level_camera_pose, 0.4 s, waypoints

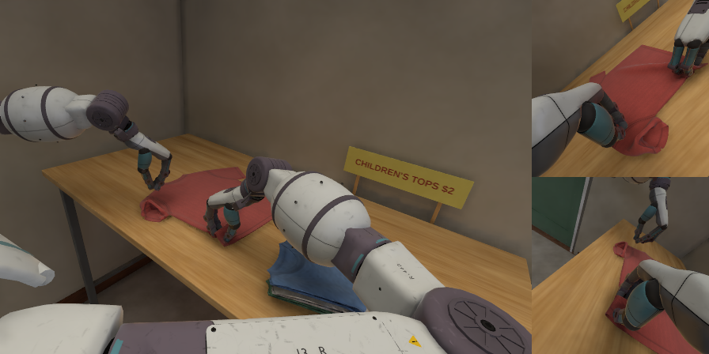R -74 500 635, -1 100 2, -79 -2 61, 23, tips 22 42 152, 29 84 154, 6 86 154. L -309 443 780, -7 99 -9, -75 -11 -65, 0, tips 19 -51 152, 30 -65 155, 6 -64 155. Base. Camera 1321, 4 44 90, 100 -9 0
R482625409499600502421498561023t500500500i500500500m500500500 L423611445493599491425489435000t500500500i500500500m500500500 B500500500

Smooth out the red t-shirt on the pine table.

R482626408499600501422498563028t500496501i500501501m500499500 Lt501500500i500501500m500501500
